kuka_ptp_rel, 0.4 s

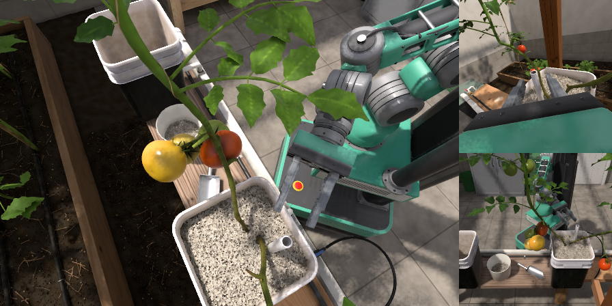R joints -30 -26 12 132 -49 -2 159, 283 425 428, 14 95 -27, 99 -14 0, 52. Torso joints 175. Camera 382 553 886, 10 -41 -91, -95 -30 3

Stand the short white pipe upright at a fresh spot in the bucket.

PTP_REL {A1 -8.52, A2 6.51, A3 1.71, A4 -4.65, A5 7.46, A6 -5.50, A7 0.53}
